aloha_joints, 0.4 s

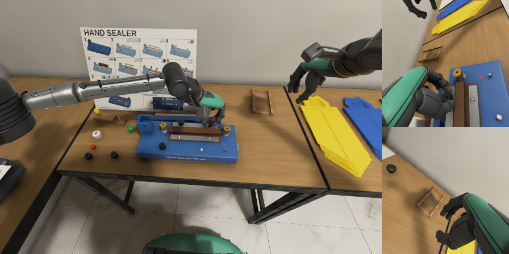R joints 121 70 -115 113 67 -56 50, 547 -275 174, 0 0 -100, 100 2 0, 31, tips 15 24 124, 23 69 125, 6 70 125, -10 40 66, -21 39 60. L joints 85 33 -89 100 72 -48 9, 503 -27 75, 0 0 -100, -50 87 0, 16, tips 16 -30 124, 23 -61 125, 6 -63 125, -10 -40 65, -21 -39 59. Torso joints 213. Base. Head 4 43. Camera 151 7 495, 61 6 -79, 8 -100 -1
[1.486, 0.584, -1.560, 1.740, 1.251, -0.844, 0.152, 0.17, 0.016, -0.030, 0.124, 0.023, -0.061, 0.125, 0.006, -0.063, 0.125, -0.010, -0.040, 0.065, -0.021, -0.039, 0.059, 2.110, 1.220, -2.000, 1.973, 1.175, -0.983, 0.875, 0.32, 0.015, 0.024, 0.124, 0.023, 0.069, 0.125, 0.006, 0.070, 0.125, -0.010, 0.040, 0.066, -0.021, 0.039, 0.060, 0.213, 0.000, 0.000, 0.000, 0.077, 0.746]

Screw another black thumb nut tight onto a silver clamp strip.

[1.441, 0.424, -1.438, 1.365, 1.833, -1.137, -0.993, 0.00, 0.017, -0.050, 0.117, 0.022, -0.052, 0.122, 0.005, -0.054, 0.121, -0.010, -0.040, 0.060, -0.020, -0.039, 0.056, 2.109, 1.220, -2.001, 1.971, 1.176, -0.982, 0.873, 0.33, 0.015, 0.023, 0.124, 0.023, 0.070, 0.125, 0.006, 0.070, 0.125, -0.010, 0.040, 0.066, -0.021, 0.039, 0.060, 0.213, 0.000, 0.000, 0.000, 0.077, 0.745]
